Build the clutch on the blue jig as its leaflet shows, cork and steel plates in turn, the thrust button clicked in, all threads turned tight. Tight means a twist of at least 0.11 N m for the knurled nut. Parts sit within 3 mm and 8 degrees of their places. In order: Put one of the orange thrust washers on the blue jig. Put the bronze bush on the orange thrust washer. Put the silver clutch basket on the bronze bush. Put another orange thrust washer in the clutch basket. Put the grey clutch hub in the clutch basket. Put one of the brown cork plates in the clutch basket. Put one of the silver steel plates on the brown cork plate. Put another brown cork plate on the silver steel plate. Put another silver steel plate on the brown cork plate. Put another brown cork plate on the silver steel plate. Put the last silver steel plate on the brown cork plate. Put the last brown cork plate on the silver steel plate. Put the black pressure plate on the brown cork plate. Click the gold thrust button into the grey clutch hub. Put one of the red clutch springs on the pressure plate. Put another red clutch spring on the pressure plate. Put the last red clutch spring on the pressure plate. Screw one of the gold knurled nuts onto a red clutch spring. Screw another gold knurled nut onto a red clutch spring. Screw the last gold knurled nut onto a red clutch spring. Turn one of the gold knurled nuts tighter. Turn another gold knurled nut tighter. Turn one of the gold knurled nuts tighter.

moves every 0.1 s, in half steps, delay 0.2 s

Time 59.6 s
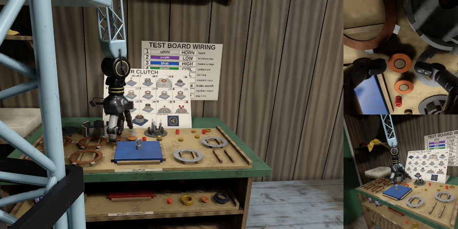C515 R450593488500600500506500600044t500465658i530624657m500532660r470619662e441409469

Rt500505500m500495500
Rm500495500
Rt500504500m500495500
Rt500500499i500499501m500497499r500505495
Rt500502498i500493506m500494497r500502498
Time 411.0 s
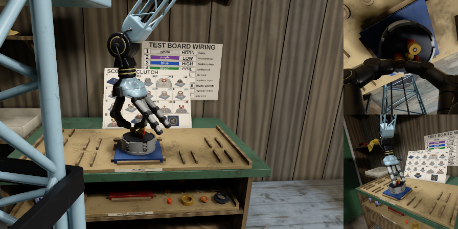C515 R469572459511599495591488460013t500479658i530617663m500516660r470613667e527412432

R499500498500538500500t500509495m500486492r500496502
R500502500502538499500
R500502500502538499500t500510495i500497502m500485492r500498501
R500500500500538500500i500496502m500484491r500497502
R500502500500538500500e517514486
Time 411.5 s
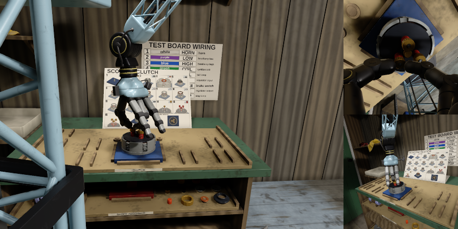C515 R469572459509599492572488432013t500480658i530610668m500516660r470608669e530415429

R500502500500538500500t500511494i500496502m500483490r500496502
R501500497501538502500i500496502m500482490r500496502
R500502500500536500500t500512493i500496502m500481489
R500502500500536500500i500496502m500480488r500497501
R500502500500538500500
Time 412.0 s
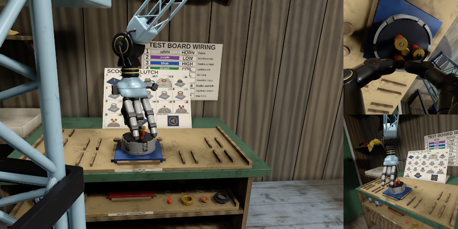C515 R469572459505599490545488411013t500480658i530605671m500516661r470604672e533418426

R500502500500538500500t500513492i500497502m500479487r500497502e516514484
R500502500500538500500
R500502500500538500500t500514492i500497502m500478486r500497502
R500502500500538500500
R500502500500538500500t500515491i500497501m500476485r500497501
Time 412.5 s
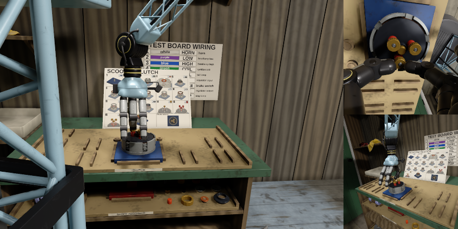C515 R469572459502599488514488402013t500480658i530600674m500516661r470600674e536420423

R500502500500538500500
R500502500500540500500i500497501r500497501e514512485
R500502500500540500500
R500502500500538500500
R500502500500538500500
